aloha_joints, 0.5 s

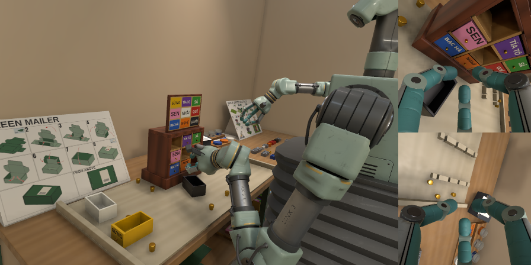R joints 117 79 -117 110 109 -57 55, 523 -385 237, 55 31 -78, 83 -25 49, 24, tips 0 -20 146, 17 10 147, -17 10 146. L joints 11 11 -27 135 29 -87 -141, 500 61 137, 85 -35 -40, 37 -15 91, 24, tips 0 20 147, 17 -10 146, -17 -10 147. Torso joints 373. Base. Camera 15 739 456, 56 -80 -24, -80 -59 9
[0.189, 0.194, -0.471, 2.355, 0.501, -1.524, -2.458, 0.17, 0.000, 0.020, 0.147, 0.017, -0.010, 0.146, -0.017, -0.010, 0.147, 2.048, 1.372, -2.048, 1.917, 1.907, -0.988, 0.954, 0.17, 0.000, -0.020, 0.146, 0.017, 0.010, 0.147, -0.017, 0.010, 0.146, 0.373, 0.000, 0.000, 0.000]

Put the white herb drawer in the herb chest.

[0.341, 0.139, -0.205, 2.255, 1.053, -1.980, -1.970, 0.17, 0.000, 0.021, 0.147, 0.018, -0.010, 0.146, -0.016, -0.010, 0.147, 2.048, 1.369, -2.047, 1.916, 1.907, -0.988, 0.957, 0.17, 0.000, -0.020, 0.146, 0.017, 0.010, 0.146, -0.017, 0.010, 0.147, 0.373, 0.000, 0.000, 0.000]
